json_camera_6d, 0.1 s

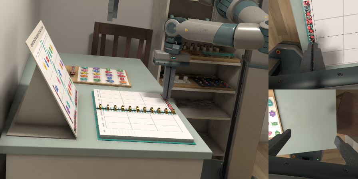R -110 -364 2055, -11 95 28, 12 -27 96, 128. L 122 21 1552, -11 95 28, -98 -7 -16, 3. Base. Camera 478, 11 -95 -28
{"right": {"position": [-0.110, -0.364, 2.055], "rotation": [-0.987, -0.139, 0.081, 0.117, -0.272, 0.955], "gripper": 0.128}, "left": {"position": [0.122, 0.021, 1.552], "rotation": [0.137, 0.297, -0.945, -0.984, -0.070, -0.165], "gripper": 0.003}, "base": [0.000, 0.000, 0.000]}

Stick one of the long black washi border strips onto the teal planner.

{"right": {"position": [-0.110, -0.364, 2.056], "rotation": [-0.987, -0.140, 0.081, 0.117, -0.271, 0.956], "gripper": 0.128}, "left": {"position": [0.120, 0.029, 1.562], "rotation": [0.137, 0.298, -0.945, -0.984, -0.067, -0.164], "gripper": 0.007}, "base": [0.000, 0.000, 0.000]}
